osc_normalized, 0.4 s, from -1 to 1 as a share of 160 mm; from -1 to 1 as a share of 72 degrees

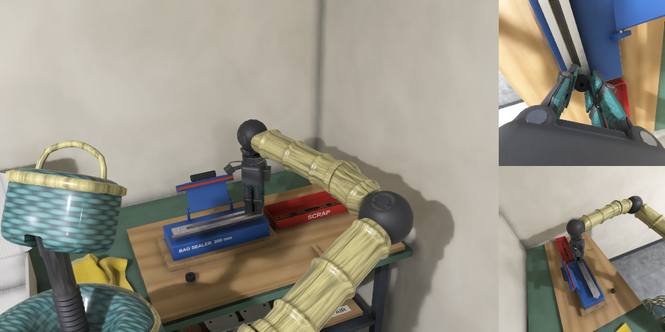R 776 -91 954, 1 1 -100, 100 8 1, 24. Camera -472 -502 1777, 84 28 -47, 30 -95 -3

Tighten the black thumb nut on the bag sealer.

[0.001, 0.003, -0.001, 0.002, 0.009, -0.630, 0.74]
